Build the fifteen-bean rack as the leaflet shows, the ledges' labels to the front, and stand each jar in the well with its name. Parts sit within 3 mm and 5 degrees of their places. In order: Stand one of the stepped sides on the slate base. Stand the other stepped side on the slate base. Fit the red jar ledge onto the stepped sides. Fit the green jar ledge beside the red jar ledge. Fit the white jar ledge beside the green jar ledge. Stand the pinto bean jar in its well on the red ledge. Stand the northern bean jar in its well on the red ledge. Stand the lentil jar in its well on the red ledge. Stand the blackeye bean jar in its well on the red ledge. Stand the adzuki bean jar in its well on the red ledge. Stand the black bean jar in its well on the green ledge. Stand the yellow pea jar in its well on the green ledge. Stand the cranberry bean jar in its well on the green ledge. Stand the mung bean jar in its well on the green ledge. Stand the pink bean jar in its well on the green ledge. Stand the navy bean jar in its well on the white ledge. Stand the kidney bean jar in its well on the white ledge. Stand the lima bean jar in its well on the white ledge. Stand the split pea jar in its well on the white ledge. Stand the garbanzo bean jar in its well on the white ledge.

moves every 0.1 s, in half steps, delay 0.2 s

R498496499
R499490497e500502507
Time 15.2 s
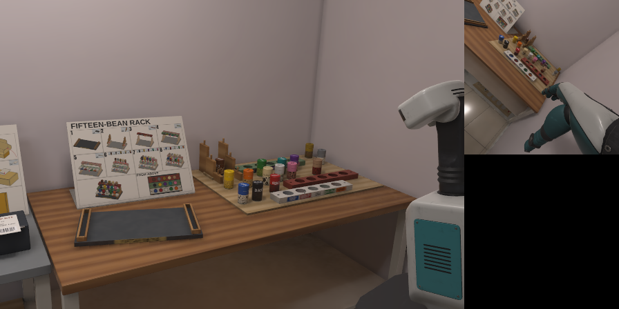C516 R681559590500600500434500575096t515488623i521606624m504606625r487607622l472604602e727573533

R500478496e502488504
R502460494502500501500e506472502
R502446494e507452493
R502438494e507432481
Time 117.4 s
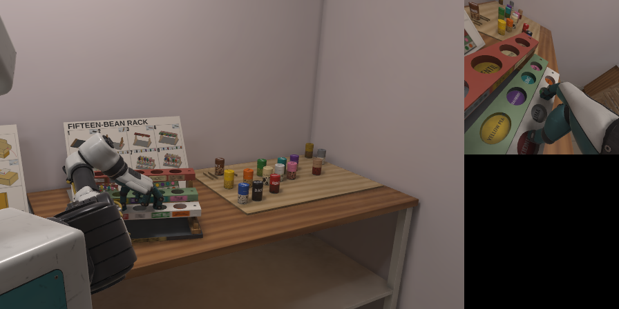C516 R439627548497599516598500522071t515504625i524590625m507591625r490543556l478542551e435594457

R501504496
R501506496
R501508494
R501512494500500500500
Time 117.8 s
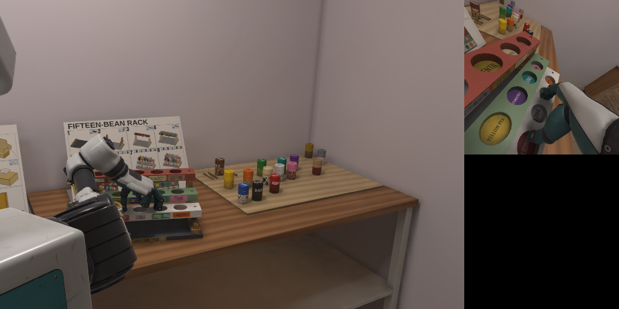C516 R439628548497599516597500523071t515504625i524590625m507591625r490543556l478542551e435594457

R501512496
R501508496
R501504496
R501504496
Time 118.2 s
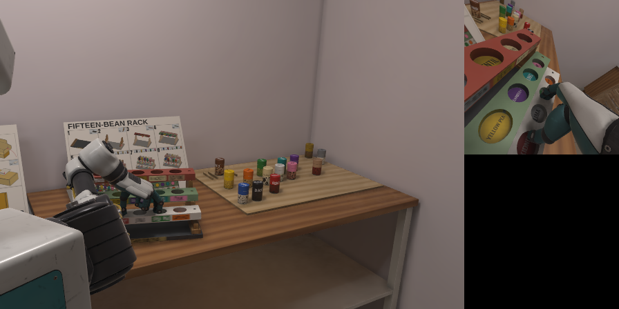C516 R439631548497599516597499523071t515504625i524590625m507591625r490543556l478542551e435596456

R501506496
hold
hold
hold
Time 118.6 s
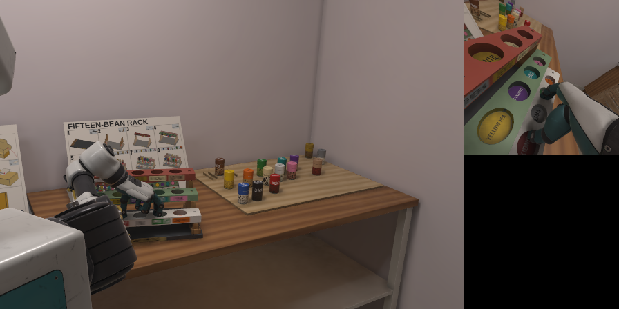C516 R439633548497599516597500523072t515504625i524590625m507591625r490543556l478542551e435596456

R501498496t501511500i502496500m498494499
Rt500501500i500500501m500500501
Rt500498500i500502500m500502500
Rt500496500i501504500m500504500
Rt500492500i501508499m499508499r500499502l500499501
Ri501508500m499508500r500500504l501497503
Rt500496500i500505500m499507500r500499504l500499504
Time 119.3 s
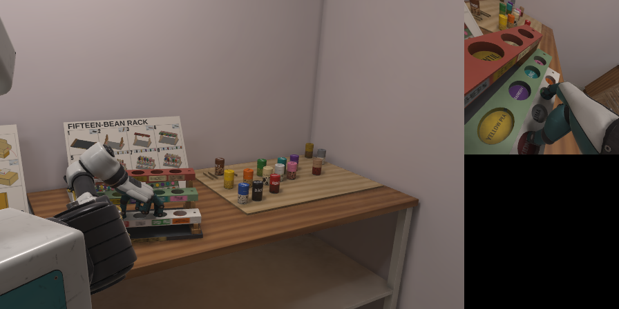C516 R439633548497599516597500523082t515499624i524596625m507595625r490543556l478542551e434596456

Ri499500500m500503500l501499503
R503486494i500498500m500501500r500497504l500501504
R503468494m500499500r500498504l501499504
R509446496500498500500m500498500r500499505l501499504
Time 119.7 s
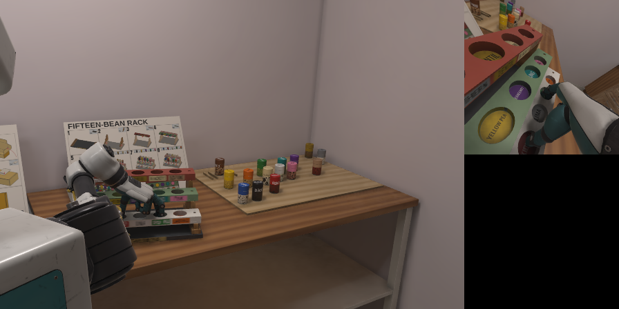C516 R439633548497599516597500523091t515494624i523599625m506601625r490541561l478540555e435596456

R523424498498494500500r500500502
R546422502494488497500t500512500i500488500m500489500r500500502
R576440506492480497500m500488500
R596464509491472496500t500510500i500488500m500488500
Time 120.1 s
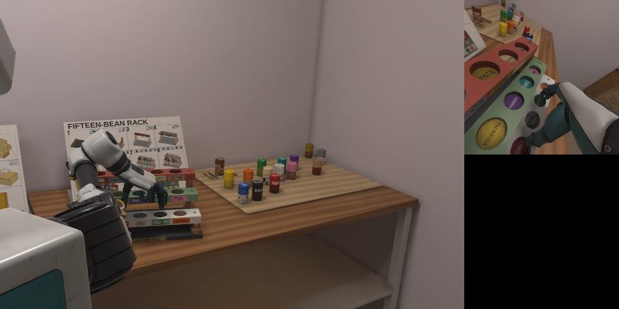C516 R443620549497599514596499527084t515497625i524596625m506597625r490540566l479539559e438592458

R606476511489470496500m500495500
R606478511489470494500t500504500i500495500m500495500
R602480508489470494500m500496500
R590480506491474496500t500503500
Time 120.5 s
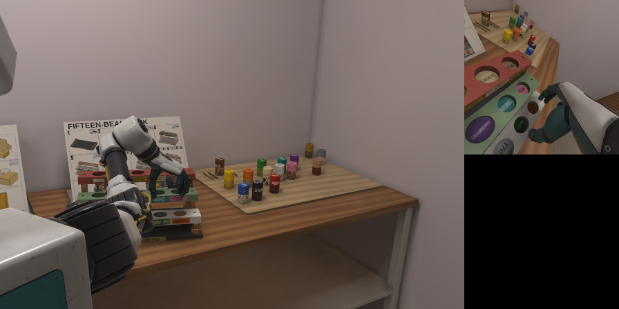C516 R464615552498600506589499546062t515507625i524584625m506586625r490540566l479539560e453592460

R570484505492482497500t500501500i500499500m500499500
R544490502496488497500t500508500i499496500m500496500r500501498l500501499
R517494497t500502500i500499500m500498500r500501500l500501500
Ri500501500m500500499
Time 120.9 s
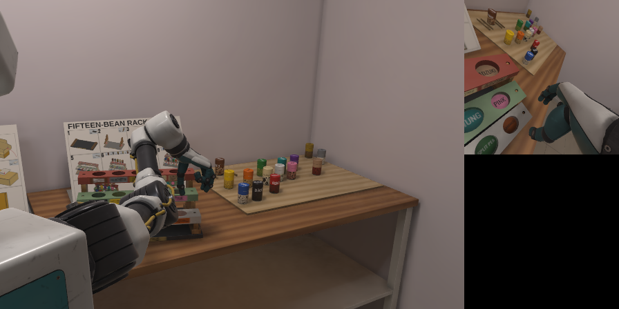C516 R479612554500600500581500558055t515511625i524581625m506582625r490540566l479539559e462588461

Rt500497500m500502500r500500501l500500501
hold
hold
B499499501
B499497501
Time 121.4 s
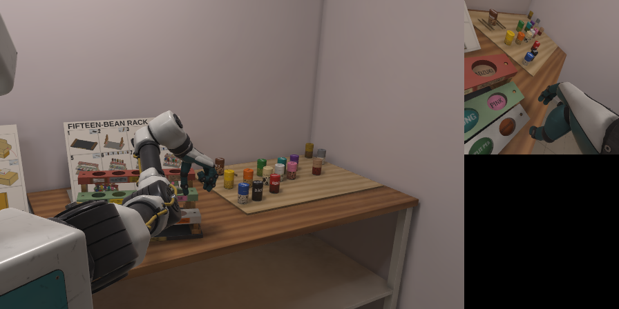C516 R479612554500600500581500559056t515511625i524582625m506583625r490541566l478539560e462589461

B498495502
B497493503
B495491505
B494490505
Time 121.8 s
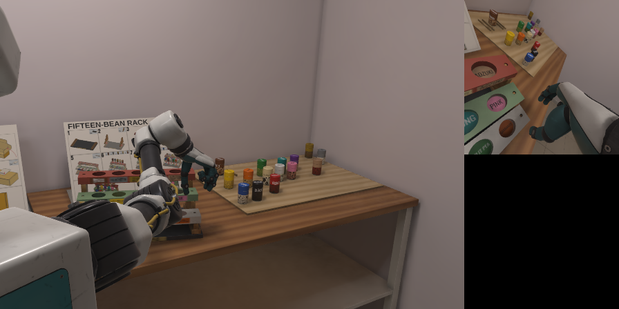C516 R479612555500600500581500559056t515511625i524582625m506583625r490541566l478539560e464589462

B494488506
B493486507
B492483508
B491482509
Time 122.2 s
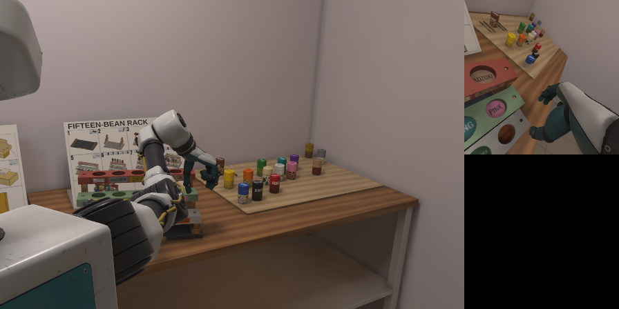C516 R481612559500600500579500561056t515511625i524582625m506583625r490541566l478539560e466589466

B490480510
B489478511
B488477511
B488475512
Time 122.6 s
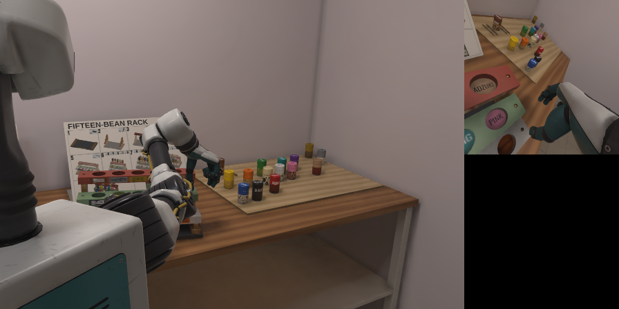C516 R483612565500600500578500563056t515511625i524582625m506583625r490541566l478539560e471589471

B487473513
B486472513
B486471514
B485469515
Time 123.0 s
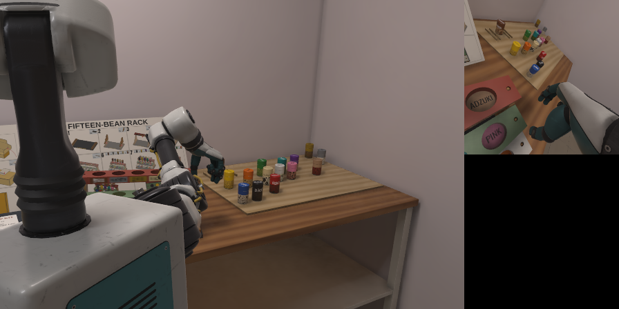C516 R485613573500600500575500566056t515511625i524582625m506583625r490541566l478539560e477589479

B484468516
B483466516
B483466516
B483465517
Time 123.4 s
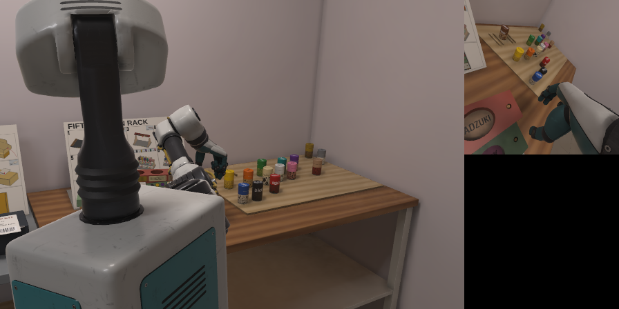C516 R487612582500600500572500569056t515511625i524582625m506583625r490541566l478539560e484589488

B483464518
B482463518
B481461519
B481461519
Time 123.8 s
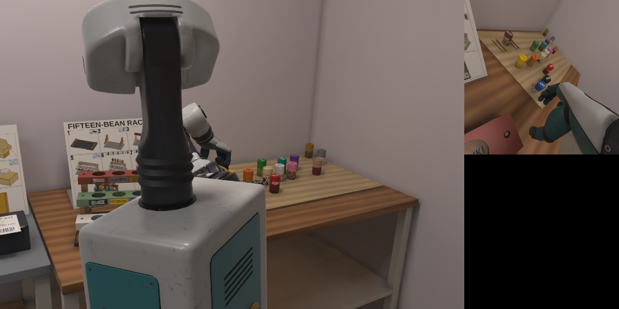C516 R489612594500600500568500573056t515511625i524582625m506583625r490541566l478539560e491589500

B480460519
B480460519
B481460520
B481459520
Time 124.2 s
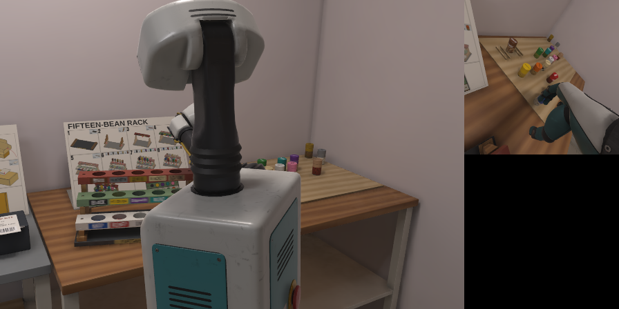C516 R492612606500600500564500577056t515511625i524582625m506583625r490541566l478539560e499589512

B480459520
B479458520
R505496496 B480458520
B480458520
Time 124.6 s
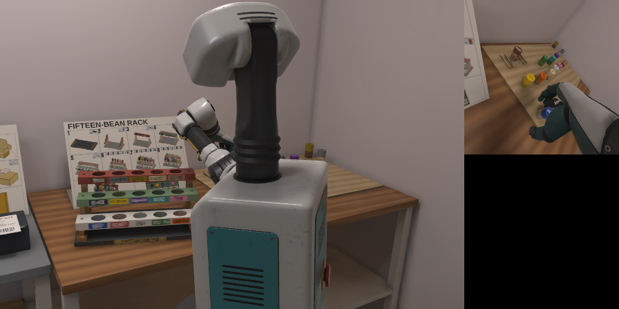C516 R492612619500600500559500581056t515511625i524582625m506583625r490541566l478539560e505589526

B480460519
B480459520
B480459520
B480460520
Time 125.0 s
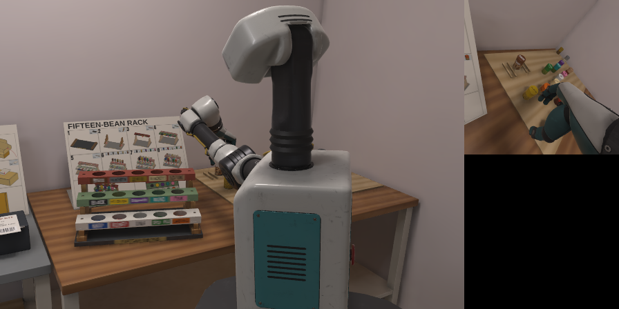C516 R492612632500600500554500584056t515511625i524582625m506583625r490541566l478539560e511589540

B481461519
B481460519
B481461519
B482463518
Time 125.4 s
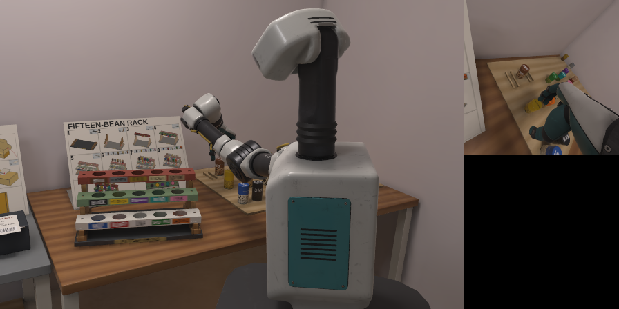C516 R492612645500600500549500587056t515511625i524582625m506583625r490541566l478539560e516589554

B482463518
B483465517
B483465517
B484467516
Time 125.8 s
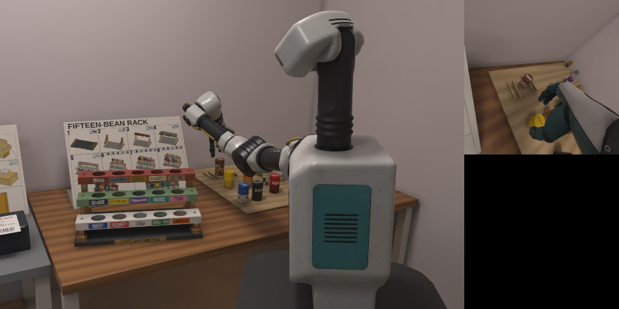C516 R490612656500600500544500590056t515511625i524582625m506583625r490541566l478539560e519589567

B484468516
B485469515
B485470514
B486472513
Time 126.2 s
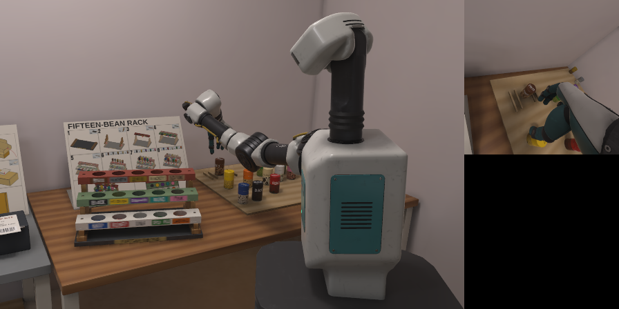C516 R489612667500600500539500592056t515511625i524582625m506583625r490541566l478539560e522589578

B487473513
B488475512
B488477512
B489478511
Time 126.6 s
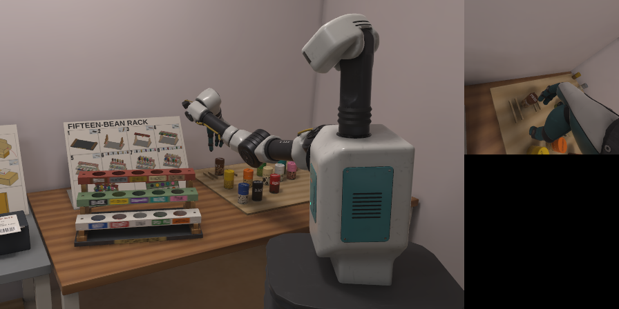C516 R487612675500600500536500593056t515511625i524582625m506583625r490541566l478539560e524589588

B490480510
B491482509
B492483508
B493485507
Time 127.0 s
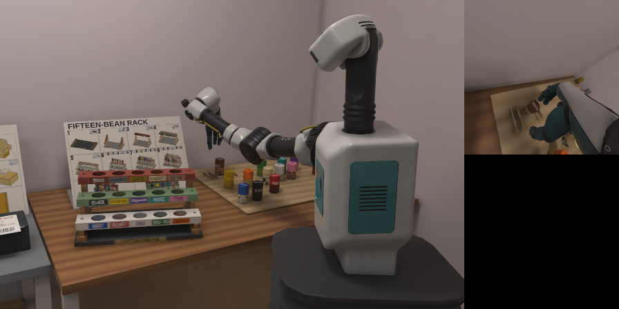C516 R486612681500600500533500595056t515511625i524582625m506583625r490541566l478539560e525589596

B493487506
B494489505
B496491504
B497493504
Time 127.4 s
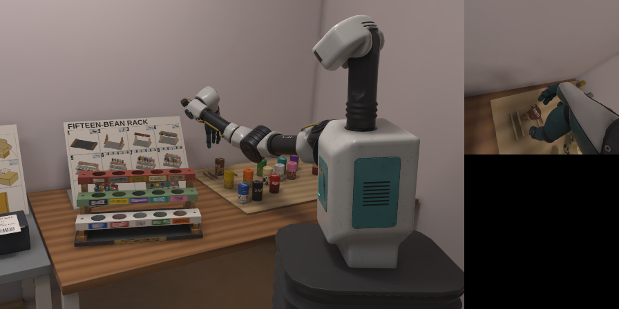C516 R485612686500600500531500595056t515511625i524582625m506583625r490541566l478539560e526589601

B497495503
hold
hold
hold
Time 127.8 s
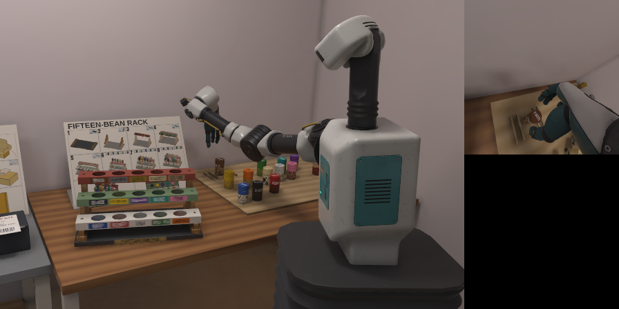C516 R484612687500600500530500595056t515511625i524582625m506583625r490541566l478539560e526589603

hold
hold
hold
R513506499
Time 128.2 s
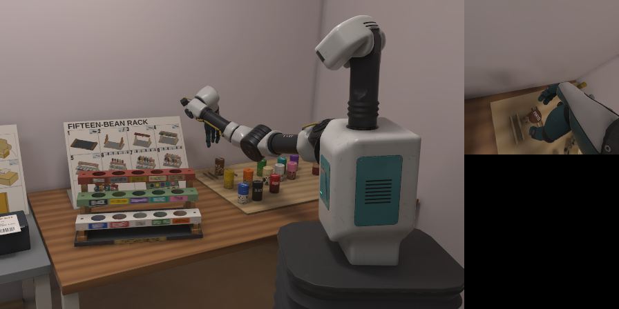C516 R484612687500600500530500595056t515511625i524582625m506583625r490541566l478539560e526589602

R523516501
R535530505500502500500
R542538510
R538534508499504501500
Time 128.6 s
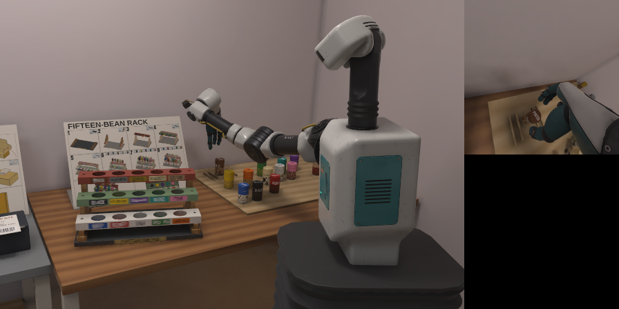C516 R487616688500600500531500595056t515511625i524582625m506583625r490541566l478539560e531591605

R528522504
R516510499
hold
hold
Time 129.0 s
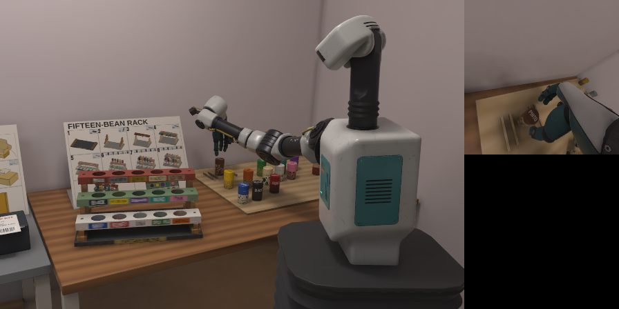C516 R493622690500600500532500595056t515511625i524582625m506583625r490541566l478539560e540593608

hold
R503512494
R503528494
R503540494
R504542496t500505500i500495500m500495500
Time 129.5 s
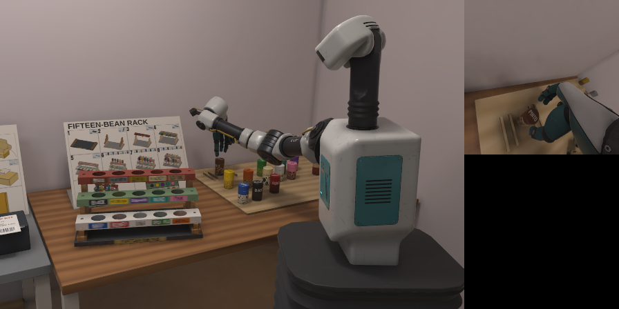C516 R493624690500600500532500595056t515511625i524582625m506583625r490541566l478539560e540594608

R503534497503500500500
R504520496t500505500i500495500m500495500
Rt500504500i500495500m500495500
R504498496t500504500i500495500m500495500
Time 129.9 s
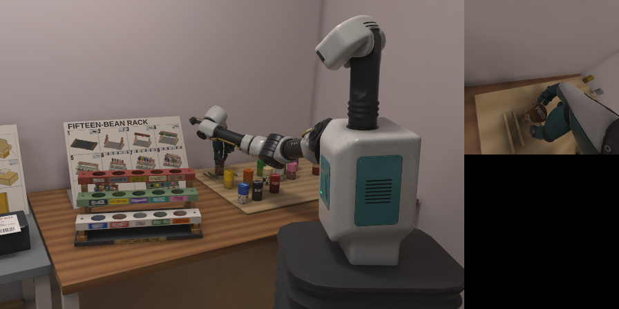C516 R493632690500600500532500595048t515515625i524578625m506578625r490541566l478539560e541597607

Rt500504500i500495500m500495500
Rt500505500i500495500m500495500
Rt500505500i500495500m500495500
Rt500501500i500495500m500495500
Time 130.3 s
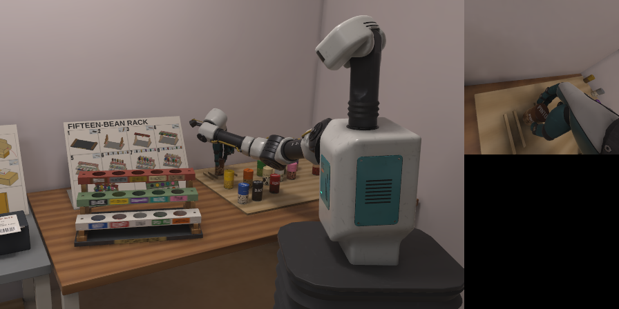C516 R493633690500600501532499595037t515520625i524572625m506572625r490541566l478539560e542597607

Rt500504499i500498499m500498499
Rt501512497i499496499m500496498r500500498l501500498
Rt501519495i499494498m500494497r500500497
Rt501519495i499492498m500492497l501500497
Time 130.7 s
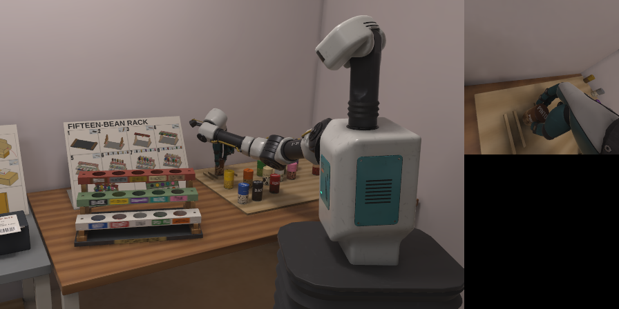C516 R493633690500600501532499595034t515520625i524569625m506570625r490541566l478539560e542597607

Rt501518496i499491498m500491497r500500497
R503484494r500500497l501500497
R504464496t502517496r500500497
R504432496r500500497l500500498
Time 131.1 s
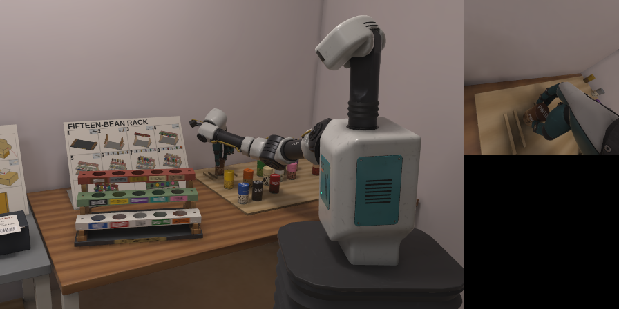C516 R493633690500600501532499595032t515523624i524570625m506570625r490540562l479539557e542597607

R503404494r500500497l500500498
R496388484500494500500
R483390467500488500500r500501498l500501498
R466410447500480500500
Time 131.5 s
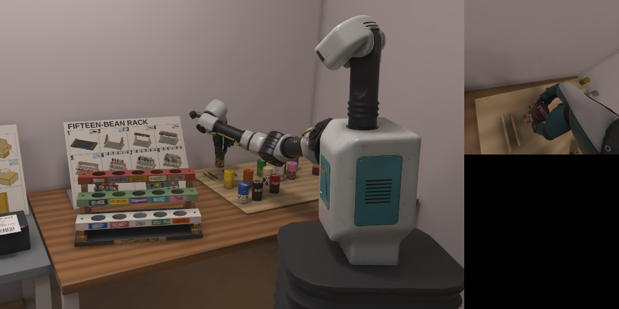C516 R492619690500600501532499595032t515523624i524569625m507570625r490540559l479540554e539592608

R449438425500472500500
R438464410499466499500r499501499l500501499
R432478404497464500500
R429484404499464501500
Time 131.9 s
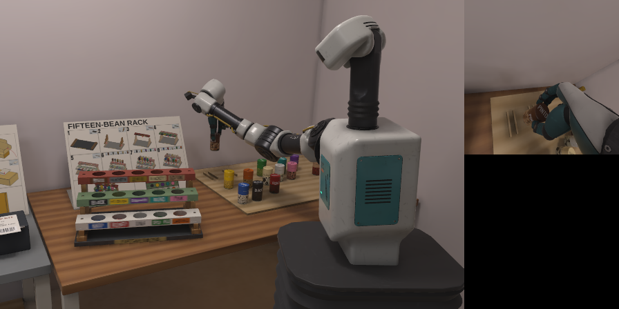C516 R484603678500600501516499599032t515523624i524569625m507570625r490541558l479541552e538591608

R428484403499462501500r500501499
R430484402500462500500
R430484402500462500500
R429484404499464501500
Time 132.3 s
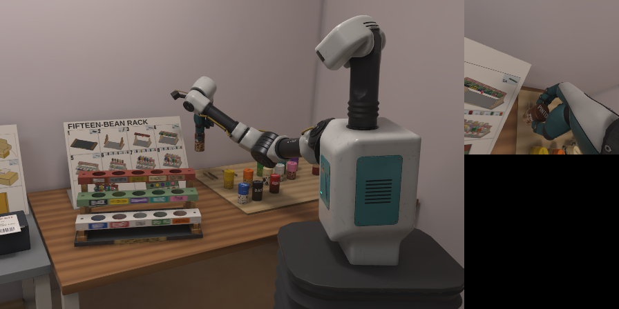C516 R469600659500600500491500600032t515523624i524569625m507570625r490542556l478541551e531597603

R431482406499464501500
R431484406500464500500
R429484404500462500500
R429482404500462500500
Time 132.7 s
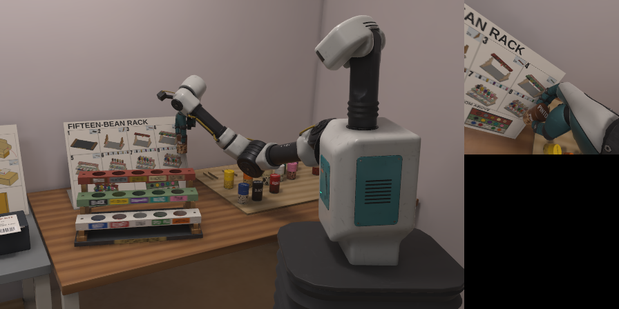C516 R455598639500600500465500594032t515523624i524569625m507570625r490542556l478541551e519602591

R431482406500464500500
R432484404499464501500
R432484404499464501500
R431484406500464500500
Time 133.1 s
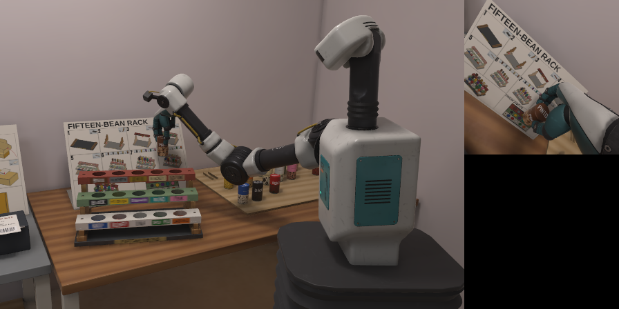C516 R440595620500600500442500582032t515523624i524569625m507570625r490542556l478541551e506602577

R431482406500464500500
R429482404500462500500
R431482406499462501500
R432484404499464501500
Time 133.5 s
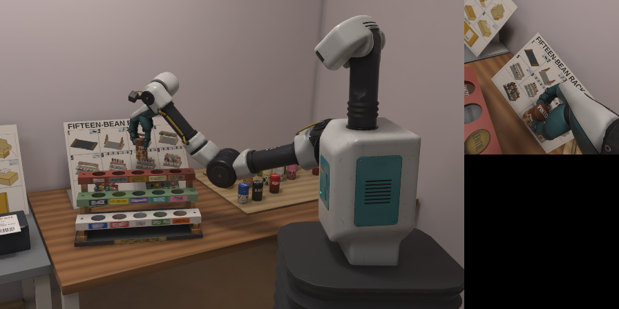C516 R425592601500600500423500564032t515523624i524569625m507570625r490542556l478541551e497598563

R434484406499464501500
R435490410501466501500
R443500422501470501500
R459510442499478501500t503517496i498490498r500501499
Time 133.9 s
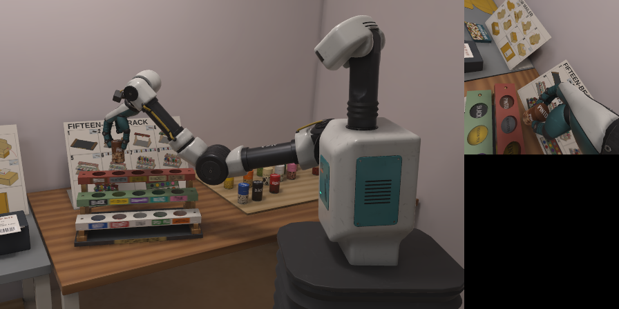C516 R411590582501600499409501542032t515523624i524569625m507570625r490542556l478541551e490590551

R480518467499488501500
R495516489
hold
hold
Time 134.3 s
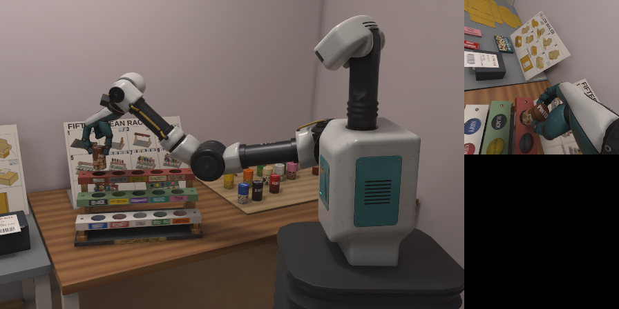C516 R403593572501600499404501529032t516522624i523569625m507570625r490543556l478541551e489589547

hold
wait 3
R501498499
hold
hold
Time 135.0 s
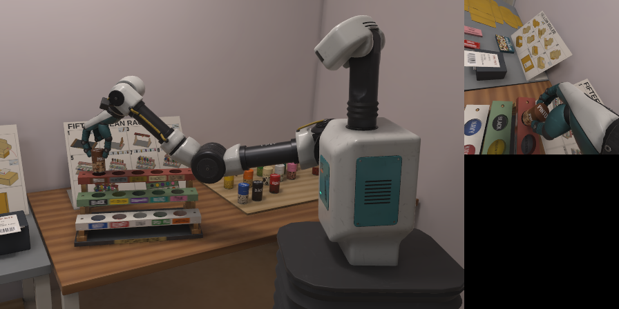C516 R403594572500600499404500529032t516522624i523569625m506570625r490543556l478541551e489589547

Rt501517496
hold
R504496499
R503500500
R503502500
R503504500
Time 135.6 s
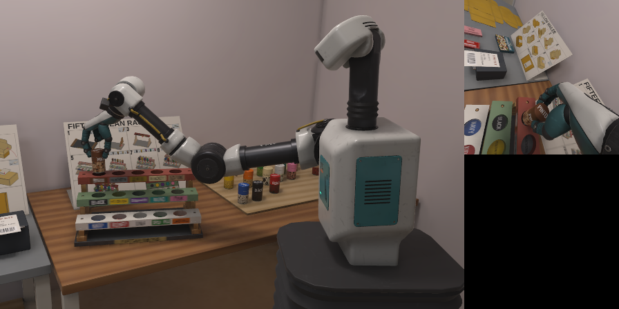C516 R403594572500600499404500529032t516522624i523569625m506570625r490543556l478541551e490590547

R504502499
R503504497
R503504497
R503506497
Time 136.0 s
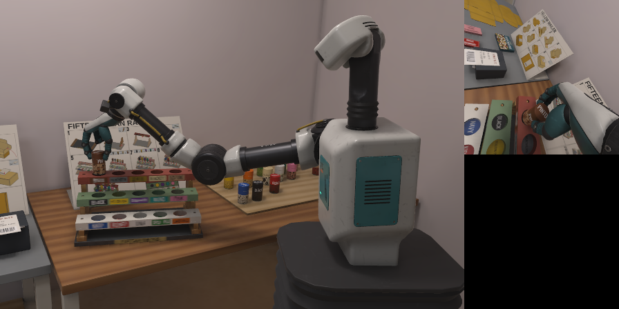C516 R403596572500600499404501529032t516522624i523569625m506570625r490543556l478541551e490591547

R503504497t500517496i499491497
R503506497
R503506497
R503506497
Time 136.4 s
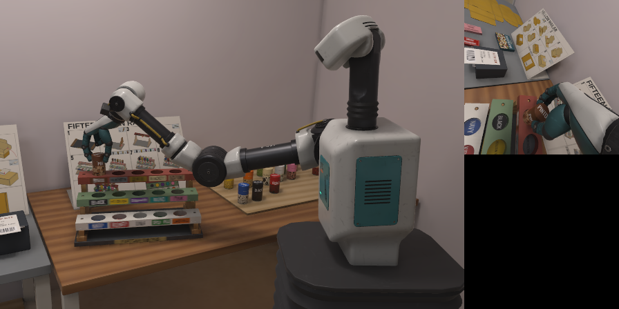C516 R403598572500600499404500529032t515522624i524569625m507570625r490543556l478541551e490592547

R501504499
R501504499
R503502497
R503500497
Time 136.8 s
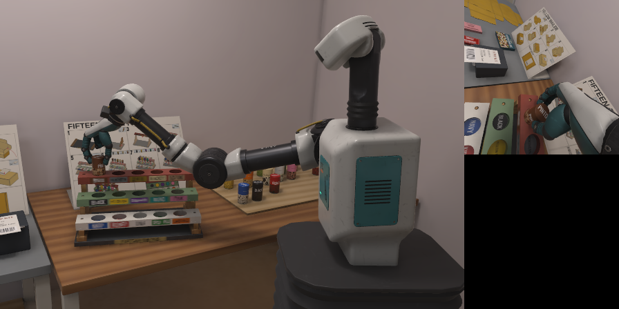C516 R403600572500600499404501529032t515522624i524569625m507570625r490543556l478541551e491594547

hold
hold
Rt501509499i500496500m500496499
Rt500501500i500501500m500500501
Rt500498500i500502500m500502500
